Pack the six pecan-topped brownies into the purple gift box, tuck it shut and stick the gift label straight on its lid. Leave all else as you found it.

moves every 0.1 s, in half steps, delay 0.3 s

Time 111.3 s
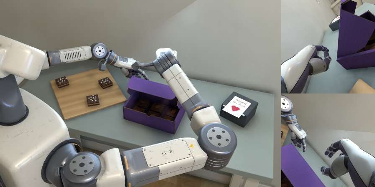C541 R516685500509592537500462593037t515520624i523572626m506572625r490540566l479539560e545662384 L490733541528596499404528502000t533422595i529390621m505460564r490462559l478462554e379688511

R425540511508518498500 L521542497501516497500
R441554507506518499500 L514542489501516497500
R467542503 L506528490
R486520499502506499500
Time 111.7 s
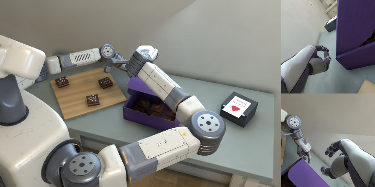C541 R500685504514590540511458590038t515520625i523573625m506573625r490540566l478539560e540663397 L496741542529595495405530512000t533422595i529390621m505460564r490462559l478462554e391693508

R499504498 L500500500
R501502497500500500500
R500500500
hold
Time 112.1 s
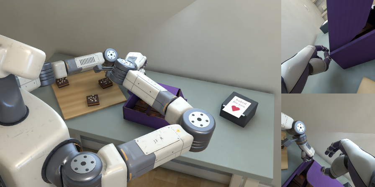C541 R492692505518589542519455588038t515520625i523573625m506573625r490540566l478539560e536668403 L498746541530595493407531519000t533422595i529390621m505460564r490462559l478462554e396696506

R501504502 L499500498
R503528498e503510494 L498498492
R506558494e505524488 L495498484
R500578484 L494500482
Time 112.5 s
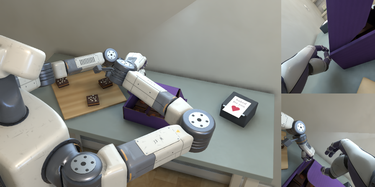C541 R492692505518589542519455587038t515520625i523573625m506573625r490540566l478539560e536669403 L498746541530595494407531519000t533422595i529390621m505460564r490462559l478462554e396696506

R493582476 L495500487
R490574478 L498502492
R496564489
R500546500
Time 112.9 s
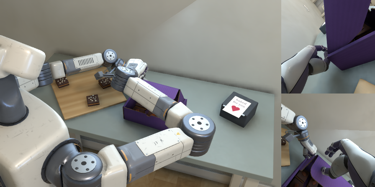C541 R492701504518589542519455587038t515520624i523573625m506573625r490540566l478539560e537673402 L498746539530595494407531519000t533422595i529390621m505460564r490462559l478462554e393696506

R503536505
R505524509t500501500 Lt500501500
R506518510
Re499496503 L500500500
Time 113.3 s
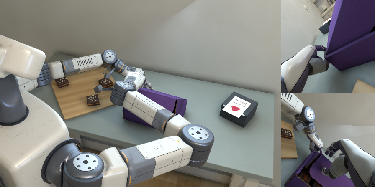C541 R491713501518589542519455588038t515520624i523573625m506573625r490540566l478539560e536681399 L497746538530595494407531519000t532421594i529390621m505460564r490462559l478462554e392697506

Rt500502500
Rt500503500 Lt501501501
hold
hold
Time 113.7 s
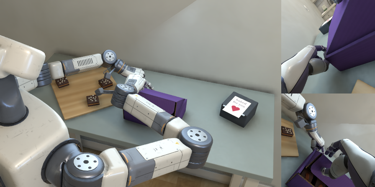C541 R491716502518589541519456588039t515519624i523573625m506573625r490540566l478539560e536682400 L497746538530595493407531519000t532422594i529390621m505460564r490462559l478462554e393697506

R500516500504500500500
R498530497508500498500t500504499 Lt501500500
R497544490513500495500 Lt502500500
R496544489515500494500t500502499i500502500m500502500
R495538487503500501500t500501500
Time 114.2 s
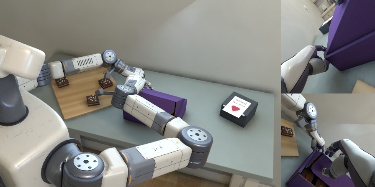C541 R491718502518589543519454587039t515519625i523573625m506573625r490540566l478539560e536682399 L497746538530595494407531519000t532422594i529390621m505460564r490462559l478462554e393696506

R496530489485500506500t500499500i501503500m500504500
R497526490472500512500t500499500e503478512
R498530492466500513500t500498500i501502500m500503500e501472518
R498530492467500515500i500502500m500503500e500474516
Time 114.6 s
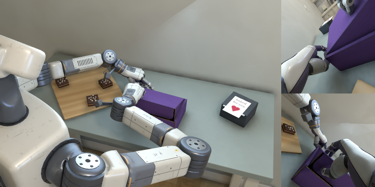C541 R490725499520586547518450585043t515518624i523577625m506575625r490540566l478539560e535690396 L497746538530595494407531519000t533422594i529390621m505460564r490462559l478462554e393696506

R498530492469500514500t500496500i500504500m500504500 Lt500501501
R498526492476500510500m500504500
R497524495482500508500
R498518497m501501501
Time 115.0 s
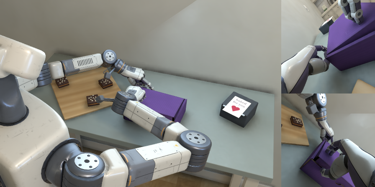C541 R489730497512595528522470593049t515516624i524580625m506580625r490540566l478539560e535686399 L497746538530595493407531519000t533422594i529390621m505460564r490462559l478462554e393697506

R499516498495500503500i499498500m501499501
hold
Ri499497500m501498501
Ri499496500m501497501 Lt500499500
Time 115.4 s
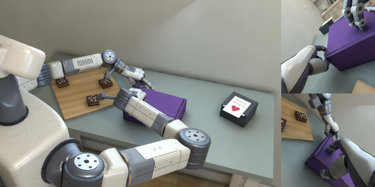C541 R489733496507598519523480595056t515513624i524584625m506584625r490540566l478539560e535685400 L497746538530595494407531519000t533423595i529390621m505460564r490462559l478462554e392697506

hold
Ri500495500m501496501
R499508498496498500500
R497492495496498498500i500495500m501496501
R497474495502498496500i499495500m501495501 Lt500500499
R496454498512498493500i500498500
R514450480520502491500t500512500i500489500m499489499e519488473
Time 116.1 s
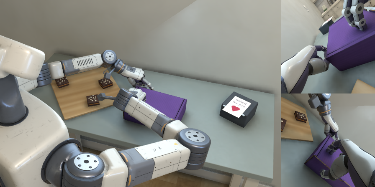C541 R489733496508598520523479595055t515513624i524583625m506583625r490540566l478539560e535685400 L497746538530595494407531519000t533422595i529390621m505460564r490462559l478462554e392697506

R540470446523508489500m499493499e532498437
R571494423524512490500i500495500m499494499e541512399
R589510419523514491500t500503500i500498500m500496500e538520383
R600520429523514491500t500499500i500498500m500499500e529520381
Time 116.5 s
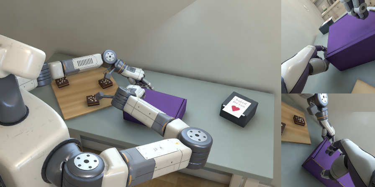C541 R489727495512596525521473594046t515516624i524576625m507576626r490540566l478539560e536683398 L497746538530595493407531519000t533422594i529390621m505460564r490462559l478462554e392697506

R606524440522514490500t501510498i499493499m500495499r500500498l501500498e520520384
R610524451522514490500t500504499i500497499m500497499r500500499l501500499e513514392
R615520462523514489500t501513497i499494498m500493498r500500498l500500498e505510406
R617522470524514490500t499496501i501504501m500502501r500500501l500500501e500510421 Lt500501501
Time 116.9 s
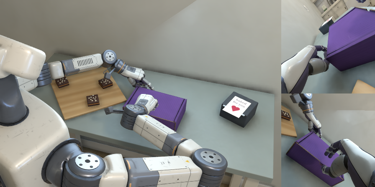C541 R505727481520590539526457586030t515524624i524568625m506569625r490540566l478539560e544685378 L497746538530595494407531519000t533422594i529390621m505460564r490462559l478462554e392697506

R620520478524514490500e496512435
R619518485523514491500t499492502e494514450
R621516493522514490500e492516467
R622516502522514490500e492520482
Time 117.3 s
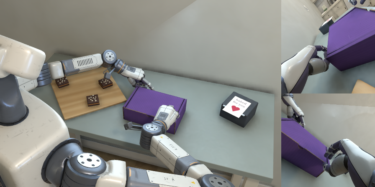C541 R527730473530581550530442576016t516533622i523563624m506564624r490540565l479539558e545688359 L497746538530595494407531519000t533422594i529390621m505460564r490462559l478462554e392697506

R619514509523514489500e491524501
R619512516524514490500e490526515
R617512521524514490500e488532528
R618510530523516491500e489532544 Lt500499500
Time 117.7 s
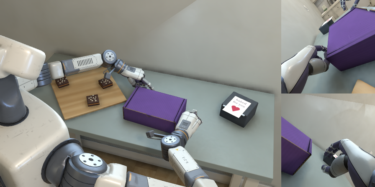C541 R551733472540571558533430564028t515525624i524568626m506568625r490540566l479539560e544691352 L497746538530595494407531519000t533422595i529390621m505460564r490462559l478462554e392697506

R611510539522514490500e485534562
R589504536518512492500
R545502522
hold
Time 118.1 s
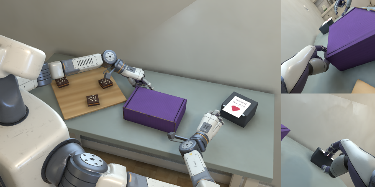C541 R574735476550559564533419549028t515525624i524568626m506568625r490540566l479539560e542696356 L497746538530595494407531519000t533422595i529390621m505460564r490462559l478462554e392697506

R500496500
hold
Lt500501500
hold
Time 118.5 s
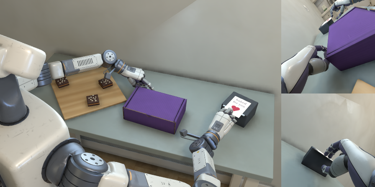C541 R585736481555552565533415541028t515525624i524568626m506568625r490540566l479539560e540700364 L497746538530595494407531519000t532421595i529390621m505460564r490462559l478462554e392697506

R508498509502502499500t500503499i499498499m500499499
R521492525506502499500t501505499i499497499m500498499r500500498l500500498
R529490537506502499500t500502500i500499500m500499500r500500501l501500500
R529492537t500503500i500499500m500499500r500500499l500500499
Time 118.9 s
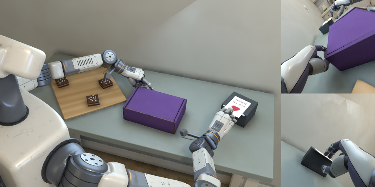C541 R585735481555552565533415541028t515525624i524568626m506568625r490540566l479539560e540700364 L497746538530595494407531519000t532422595i529390621m505460564r490462559l478462554e392697506

R521496527r500501498l500501498
R514498515i500498500m500499500r500500497l500500497
R506498506t500499500i500501500m500500501r500500502l500500501
Rt500502500i500499500m500499500r500500501l500500501
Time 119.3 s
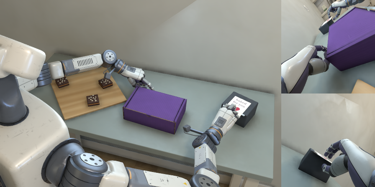C541 R590734486556550566532413538023t515529624i524566625m506567625r490540566l479539559e539701371 L497746538530595494407531519000t532422595i529390621m505460564r490462559l478462554e392697506

Rt500499500i500501500m500499500r500500502l500500502
Rt500502500i500498500r500500499l501500500 Lt500499500
R500500500t500503500i500496500m500496500r500500501l501500501
Rm500495500
